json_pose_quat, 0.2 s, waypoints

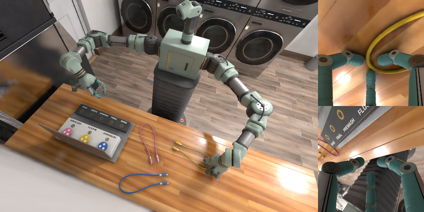R 430 -406 110, 5 54 -84, -90 -34 -27, 28, tips 0 -22 146, 19 11 147, -19 11 146. L 575 383 -1, 0 0 -100, -19 -98 0, 28, tips 0 22 132, 19 -11 132, -19 -11 132. Base. Camera 832 73 866, -52 -12 -85, -34 94 8
{"right": {"position": [0.430, -0.406, 0.110], "rotation": [0.253, -0.808, 0.516, 0.132], "gripper": 0.028, "thumb": [0.000, -0.022, 0.146], "index": [0.019, 0.011, 0.147], "middle": [-0.019, 0.011, 0.146]}, "left": {"position": [0.575, 0.383, -0.001], "rotation": [0.000, 0.996, -0.094, 0.002], "gripper": 0.028, "thumb": [0.000, 0.022, 0.132], "index": [0.019, -0.011, 0.132], "middle": [-0.019, -0.011, 0.132]}, "base": [0.000, 0.000, 0.000]}

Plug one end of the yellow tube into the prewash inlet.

{"right": {"position": [0.431, -0.406, 0.110], "gripper": 0.029, "middle": [-0.020, 0.011, 0.147]}, "left": {"position": [0.574, 0.383, -0.005], "rotation": [0.000, 0.996, -0.095, 0.000], "gripper": 0.020, "thumb": [0.000, 0.018, 0.132], "index": [0.015, -0.009, 0.132], "middle": [-0.016, -0.009, 0.132]}}
